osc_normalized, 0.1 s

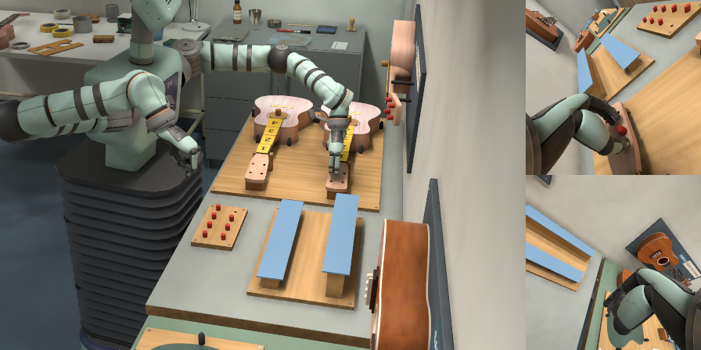R 382 -434 287, 0 1 -100, 97 -25 0, 0, tips 17 37 67, 15 39 104, 5 37 62. L 602 88 77, -1 14 -99, -29 95 14, 30, tips 12 -18 104, 20 -61 105, 6 -61 105. Base. Camera 893 -1485 934, -27 83 -49, 95 32 2

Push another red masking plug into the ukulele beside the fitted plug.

[0.000, 0.000, 0.000, 0.000, 0.000, 0.000, 1.00, 0.000, 0.000, 0.000, 0.000, 0.000, 0.000, 0.000, 0.000, 0.000, -0.033, -0.034, 0.080, -0.006, -0.001, 0.000, 0.26, 0.000, 0.000, 0.000, 0.000, 0.000, 0.000, 0.000, 0.000, 0.000, 0.000, 0.000, 0.000]
